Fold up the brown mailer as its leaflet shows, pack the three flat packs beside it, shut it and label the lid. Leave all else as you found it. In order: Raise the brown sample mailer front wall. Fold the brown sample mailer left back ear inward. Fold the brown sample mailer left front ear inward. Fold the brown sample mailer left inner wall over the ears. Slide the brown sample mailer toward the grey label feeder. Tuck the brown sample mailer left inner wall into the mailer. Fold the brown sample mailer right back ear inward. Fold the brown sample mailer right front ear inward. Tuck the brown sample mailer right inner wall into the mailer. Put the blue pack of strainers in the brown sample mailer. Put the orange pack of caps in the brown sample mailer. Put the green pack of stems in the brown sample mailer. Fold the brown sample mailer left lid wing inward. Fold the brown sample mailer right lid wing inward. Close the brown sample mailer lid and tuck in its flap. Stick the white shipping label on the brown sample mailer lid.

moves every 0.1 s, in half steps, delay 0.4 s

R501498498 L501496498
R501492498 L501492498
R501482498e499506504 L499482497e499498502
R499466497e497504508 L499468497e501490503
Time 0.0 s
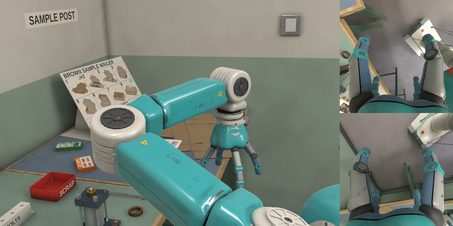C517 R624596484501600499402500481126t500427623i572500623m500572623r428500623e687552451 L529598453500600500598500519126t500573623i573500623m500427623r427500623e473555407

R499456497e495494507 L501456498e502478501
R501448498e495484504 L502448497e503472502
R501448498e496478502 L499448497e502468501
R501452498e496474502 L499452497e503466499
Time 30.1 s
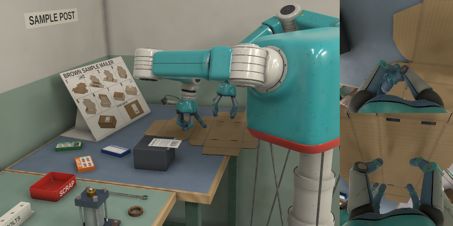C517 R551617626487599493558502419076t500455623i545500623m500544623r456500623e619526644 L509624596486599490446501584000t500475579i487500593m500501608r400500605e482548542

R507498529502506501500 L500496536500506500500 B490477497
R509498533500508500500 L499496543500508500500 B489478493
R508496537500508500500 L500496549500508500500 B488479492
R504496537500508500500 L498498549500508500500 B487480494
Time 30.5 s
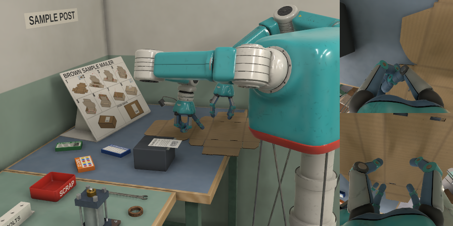C517 R548617624487599493561502421076t500455623i545500623m500544623r456500623e616527643 L507624593487598489443502582000t500475579i487500593m500501608r400500605e483548536

R501496534500506500500 L496496545502508501500 B486481494
R499498533500506500500 L493496542502506501500 B486482493
R501498534500506500500 L493496542500506500500 B486483493
R502498533500506500500 L495498540500506500500 B487484492
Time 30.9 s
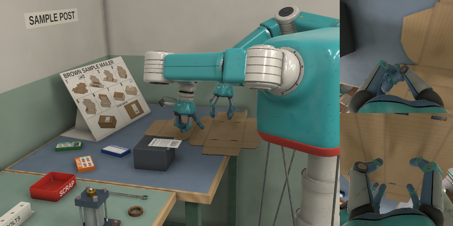C517 R548617624487599493562502421076t500455623i545500623m500544623r456500623e617528642 L507624592487598489443502582000t500475579i487500593m500501608r400500605e492549533

R502496528502506501500 L495498535502506501500 B489485491
R502496526502506501500 L497496532502506501500 B491486490
R500498522500504500500 L496496527 B492486492
R498498513 L495498518 B494486494
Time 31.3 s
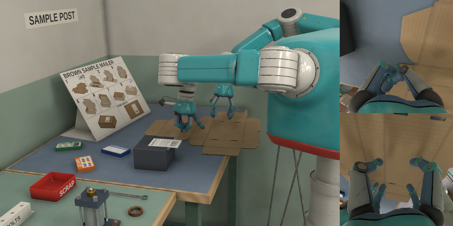C517 R548617624487599493561502421076t500455623i545500623m500544623r456500623e619529639 L507624593487598489443502582000t500475579i487500593m500501608r400500605e502551530

R498496506 L497496508 B497486493
L498498503500502500500
R499500502500502500500
R498498499 L499498497
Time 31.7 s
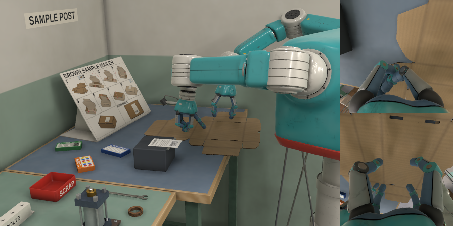C517 R550617625487599493560502420076t500455623i545500623m500544623r456500623e622530636 L509624595486599489445501583000t500475579i487500593m500501608r400500605e511552530

R495496494500498500500 L497496491500498500500
R493494493 L495496489500496500500
R495498497500498500500 L497498493
R498498496
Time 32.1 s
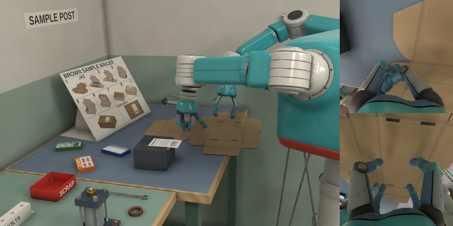C517 R552617626487599493558502419076t500455623i545500623m500544623r456500623e624531635 L509624596486599490446501584000t500475579i487500593m500501608r400500605e514552531

L499496497
hold
hold
R508498496498500503500 L501498498 B500500500
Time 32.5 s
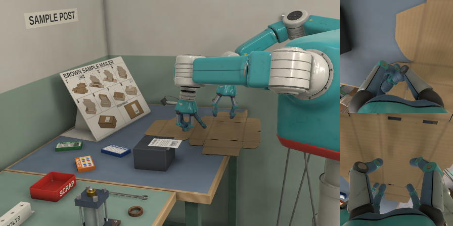C517 R551617625487599493559502419076t500455623i545500623m500544623r456500623e623531634 L509624595486599489445501584000t500475579i487500593m500501608r400500605e513552531

R542502478490502515500 L501506498
R582504459481506528500 L503514495502498501500
R603508449475508536500 L501526496
R607512447471508538500 L498538499
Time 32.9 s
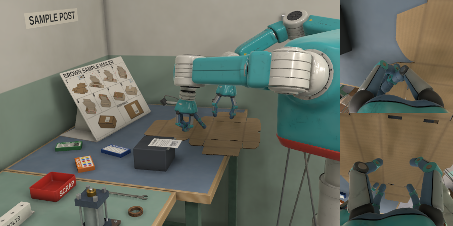C517 R551617625487599493559502419076t500455623i545500623m500544623r456500623e623531634 L509624595486599489445502584000t500475579i487500593m500501608r400500605e513552530

R606510441471506538500 L499534497
R604508440472506537500 L504520498
R567528456480504525500 L504510498
R516560480490502510500 L501506498499500502500
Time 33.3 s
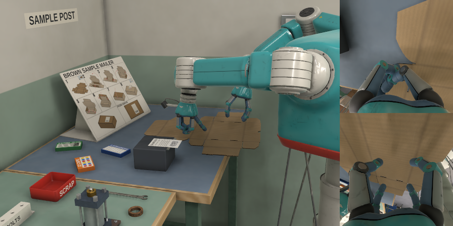C517 R562618619473595485556503418076t500455623i545500623m500544623r456500623e641529642 L509626594486599490444501583000t500475579i487500593m500501608r400500605e513554530

R473554494
R450522492e449526497 L501504498
R457484492e456488497 Lr503500503
R479456495e481462499
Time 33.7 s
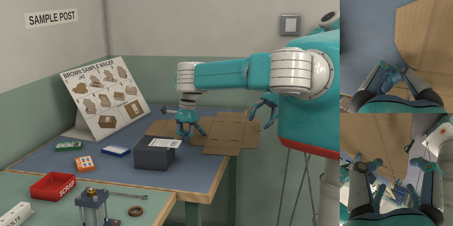C517 R584622606446578468551500414076t500455623i545500623m500544623r456500623e665537648 L509632594487599491444500583000t500475579i487500593m500501608r399500604e514557531

R490436500e497444498
R486424503e496430495 Lr505500504
R476414503e486422488 Lr505500504
R466406508i497500500e493430488 Lr505500504
